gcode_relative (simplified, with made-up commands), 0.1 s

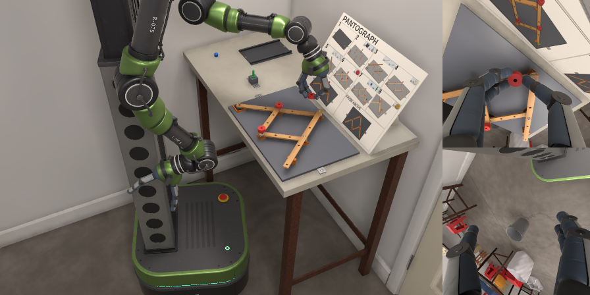R -81 -238 718, -52 -11 -85, 85 -6 -52, 126, tips 0 -75 146, 12 74 147, -12 74 147. L 471 31 885, 0 1 -100, 80 -60 -1, 16, tips 0 17 144, 12 -15 147, -12 -17 146. Base. Camera 125 -1244 1869, 2 73 -69, 100 -6 -4

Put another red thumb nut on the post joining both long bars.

T1 G91 G1 X0.3 Y-0.3 Z-0.1
T2 G91 G1 X3.6 Y-10.4 Z-2.5 A0.0 B0.1 C-0.5 S1.5
